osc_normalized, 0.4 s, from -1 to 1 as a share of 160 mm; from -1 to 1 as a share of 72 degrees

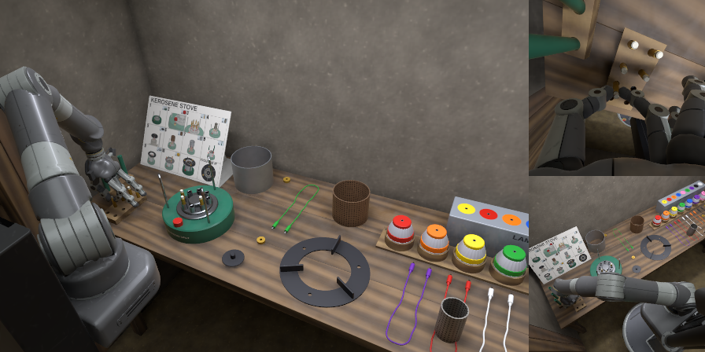R 472 470 870, 0 0 -100, 26 -97 0, 7, tips 0 -18 176, 30 111 167, 0 12 178, -30 110 168. Base. Camera -260 -648 1764, 69 43 -58, 47 -88 -8

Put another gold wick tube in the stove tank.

[0.011, -0.112, 0.403, -0.006, -0.006, 0.079, 1.00, 0.000, 0.000, 0.000, 0.000, -0.060, 0.040, 0.000, 0.000, 0.000, 0.000, -0.046, 0.030, 0.000, 0.000, 0.000]
